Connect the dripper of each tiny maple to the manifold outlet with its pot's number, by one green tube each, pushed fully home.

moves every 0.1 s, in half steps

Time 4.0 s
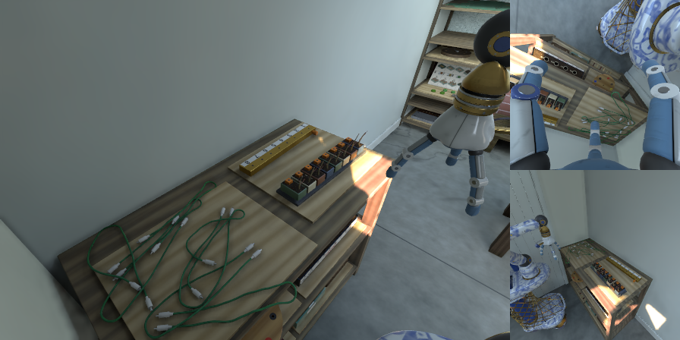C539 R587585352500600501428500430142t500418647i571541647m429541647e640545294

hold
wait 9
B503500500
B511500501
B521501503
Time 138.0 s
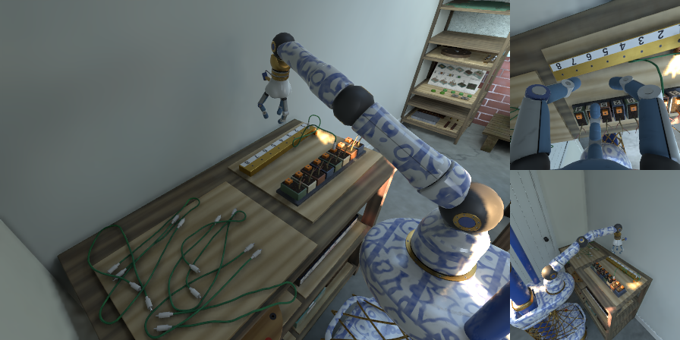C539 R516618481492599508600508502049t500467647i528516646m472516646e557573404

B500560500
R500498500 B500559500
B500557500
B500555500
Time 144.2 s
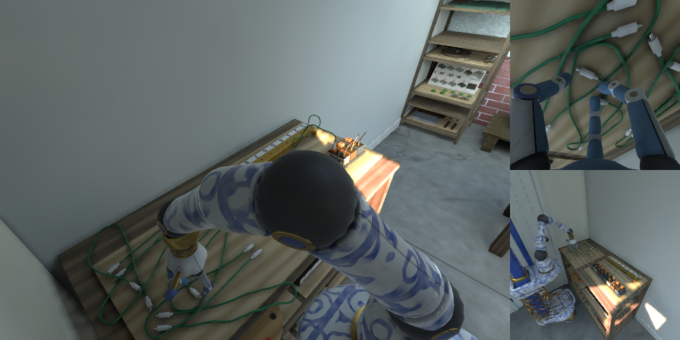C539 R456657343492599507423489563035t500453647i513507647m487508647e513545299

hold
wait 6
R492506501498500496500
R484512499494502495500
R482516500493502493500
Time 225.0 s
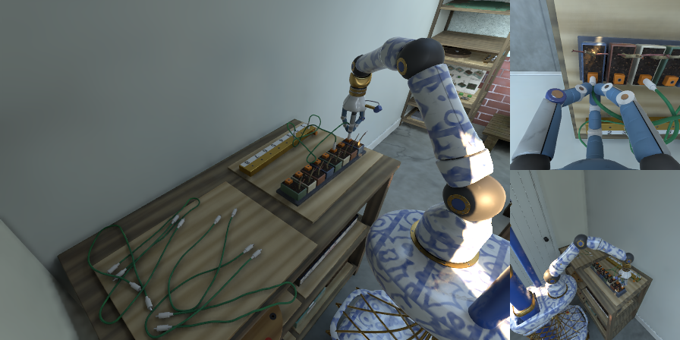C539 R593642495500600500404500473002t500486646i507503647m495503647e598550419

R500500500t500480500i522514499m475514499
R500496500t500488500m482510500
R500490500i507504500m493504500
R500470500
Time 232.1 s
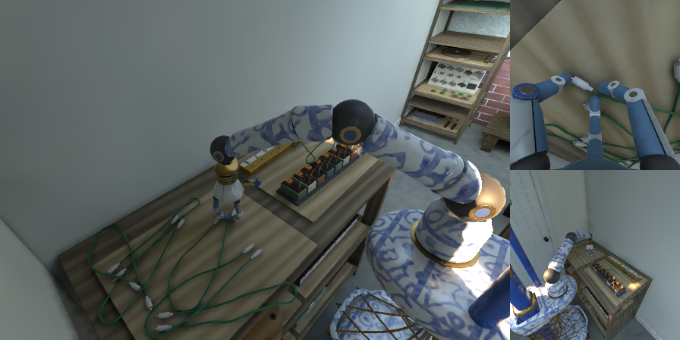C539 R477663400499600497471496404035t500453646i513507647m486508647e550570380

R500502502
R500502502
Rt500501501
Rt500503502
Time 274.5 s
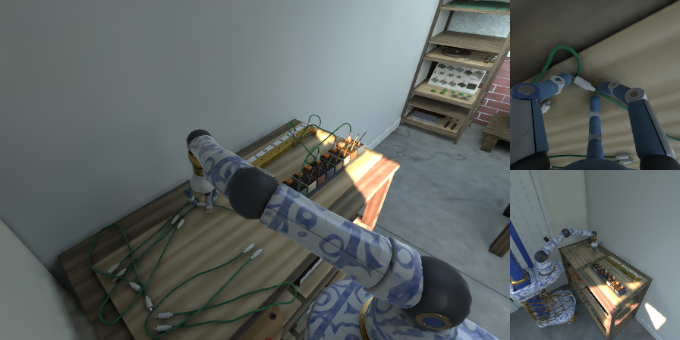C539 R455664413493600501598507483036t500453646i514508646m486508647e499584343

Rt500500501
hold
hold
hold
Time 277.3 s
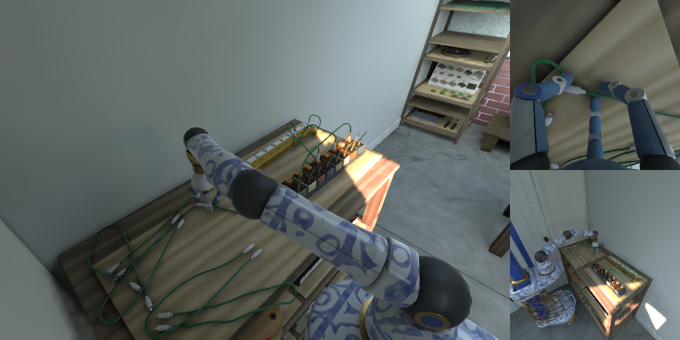C539 R458664415502600499591498458035t500454647i514508646m486508647e499588347

R478500502t500499500
R478500502
R482500502
R490500501
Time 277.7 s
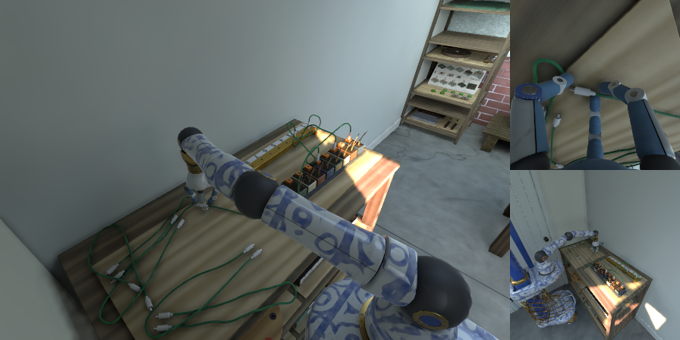C539 R454664415502600499591498458035t500455647i514508646m486508647e500592350

R494496501
R502490500500494500500
R508484497500486500500
R510482497500472500500
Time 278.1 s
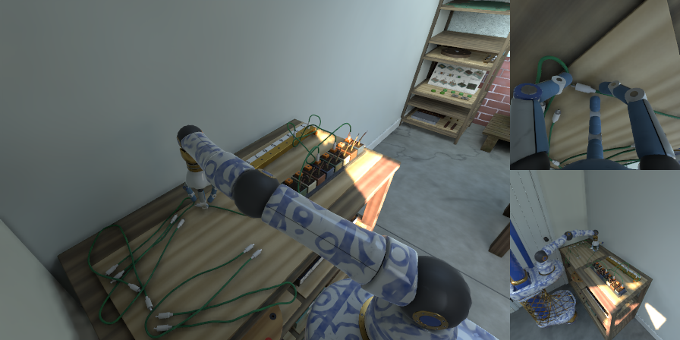C539 R454661415502600499594498465036t500454647i514508646m486508647e500591350

R512486497500462500500
R510492497500462500500
R506496498500472500500
R504498500500484498500
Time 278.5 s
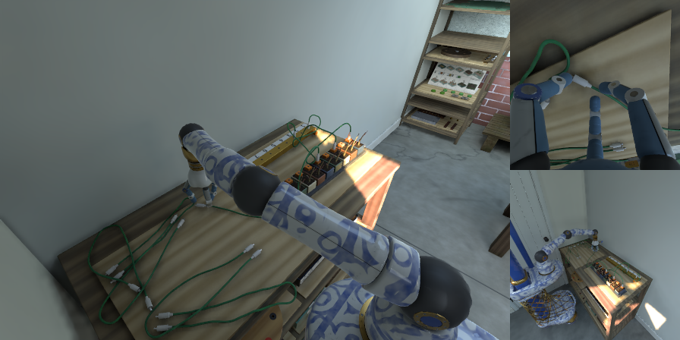C539 R456660415502600500599498488036t500454647i514508646m486508647e500587348

hold
hold
hold
R502504496
R503508492500498500500
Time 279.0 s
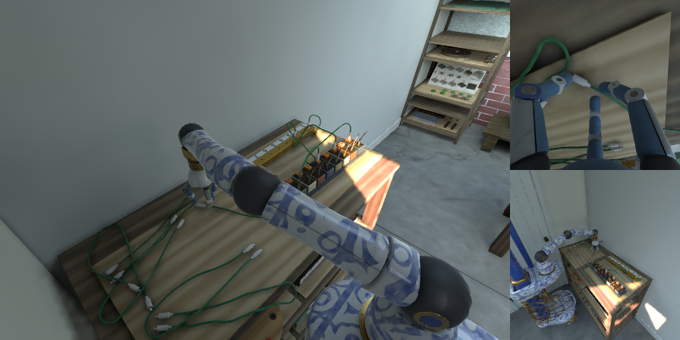C539 R456660414503600500599497489036t500454647i514508646m486508647e500587348

R503510492
R502510496
R498508500
R496506500
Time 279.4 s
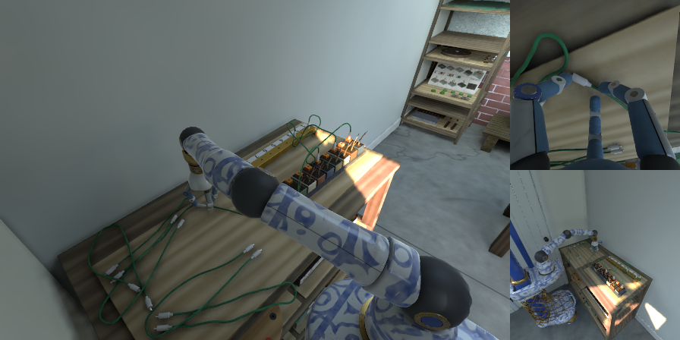C539 R456662413503600500599497490036t500453647i514508646m486508647e499587347

R496504500
R496504500t500499500
R498504500
R498504500
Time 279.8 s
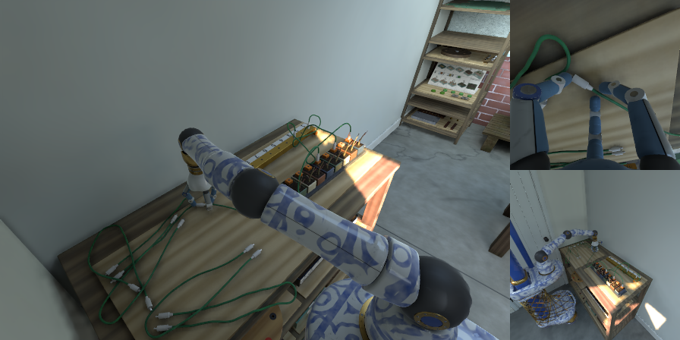C539 R455663413503600500599497490036t500453647i514508646m486508647e499588347

Rt500500499
Rt500501499
Rt500502500
hold
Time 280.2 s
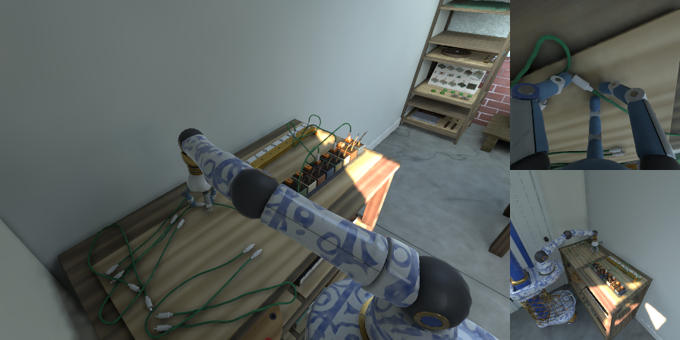C539 R455663413503600500599497490036t500453646i514508646m486508647e499588347

Rt500502501
Rt500502501
Rt500501501i493496500m507496500
hold
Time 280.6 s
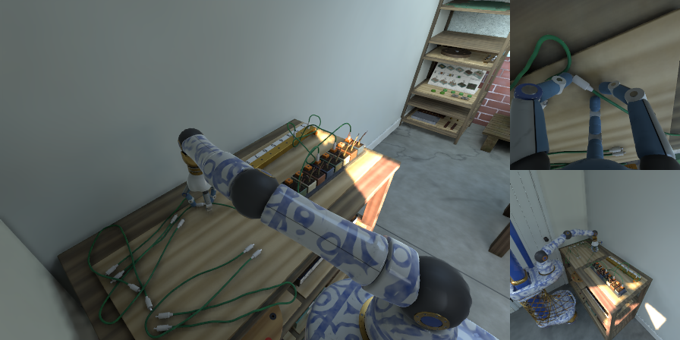C539 R455663413503600500599497490034t500454647i512507647m487508647e499588347

Rt500500499
Rt500500499
Rt500500499
Rt500500499
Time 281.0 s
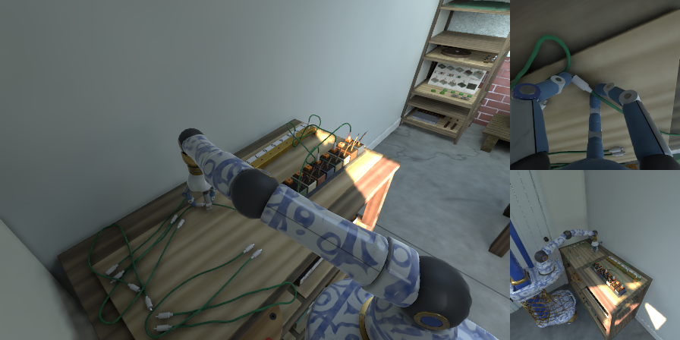C539 R455663413503600500599497490028t500453646i508504647m492505647e499588347

Rt500501499
Rt500502500
Rt500503501
Rt500504501
Rt500504501
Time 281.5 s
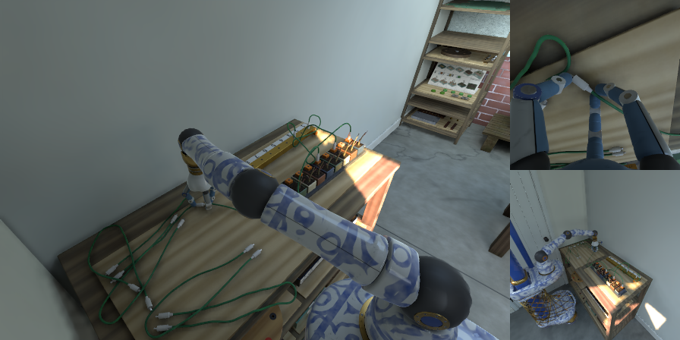C539 R455663413503600500599497490027t500454647i508504647m492505647e499588347

Rt500504501
Rt500503501
R500502500500500502500t500502500
R502500502502500520500t500501499e498468476
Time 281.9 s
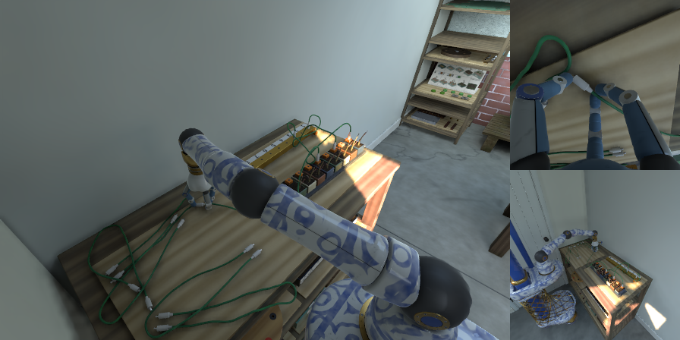C539 R455663413500600500600500490026t500455648i508504647m492505647e499588347

R506498501504498542500t500499498
R512496499505498560500t500497498
R514500497506500570500t500498499
R516502497506502572500t500499501e560418523
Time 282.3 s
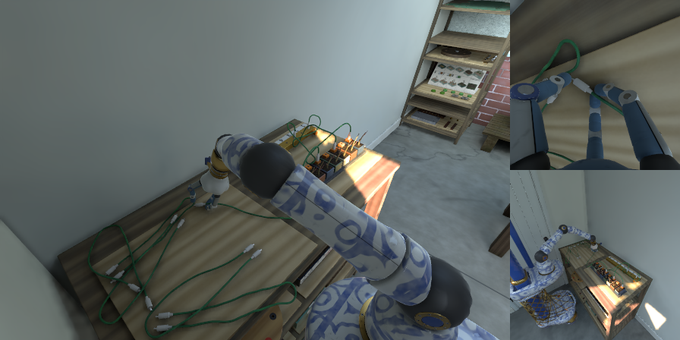C539 R456663413457590503590543491027t500452646i507504647m492504647e505570343

R514504497506500566500e560448541
R510502499507500554500t500501501e546474544
R506502501505500540500
R504500502502500524500
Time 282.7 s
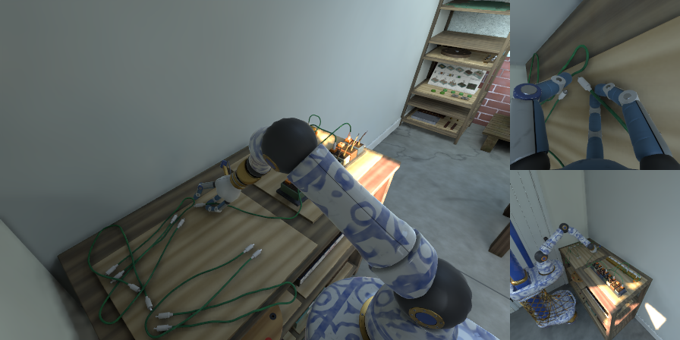C539 R457663413429570507570572493026t500453647i507504647m492504647e514563350

R502500502501500514500
hold
hold
hold
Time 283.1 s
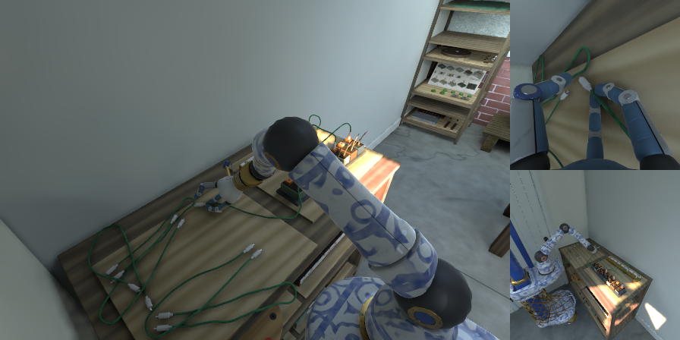C539 R457663414426567508567574494026t500453647i507504647m492504647e515563352

hold
hold
R500500500500492500500
R500500500500484500500
R502500502498482500500
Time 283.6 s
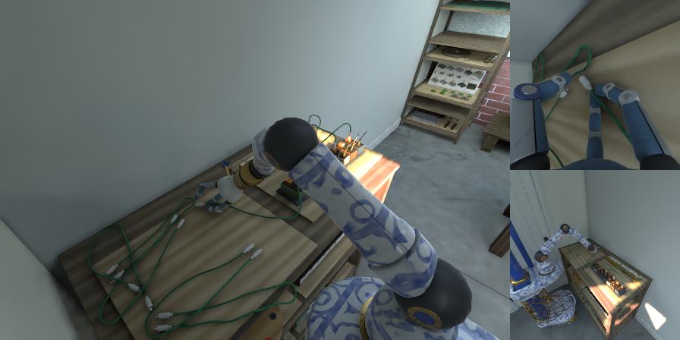C539 R457663413426567503567574497026t500453647i507504647m492504647e515565353

R502500502498486500500
R500500500500492500500
hold
hold
